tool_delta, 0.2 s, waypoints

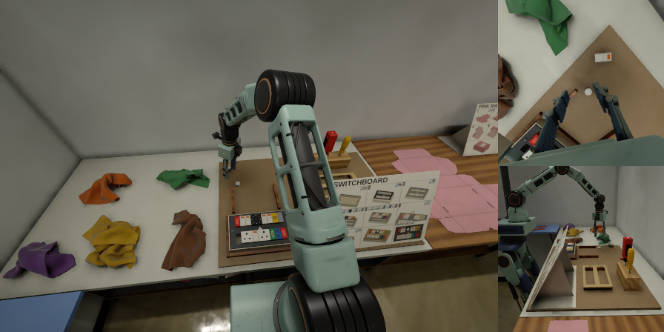R -91 657 593, -7 100 2, 41 1 91, 58. Base. Camera 780, 0 73 69, 100 0 0

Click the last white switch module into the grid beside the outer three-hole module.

R537543501498501510500 B500500500
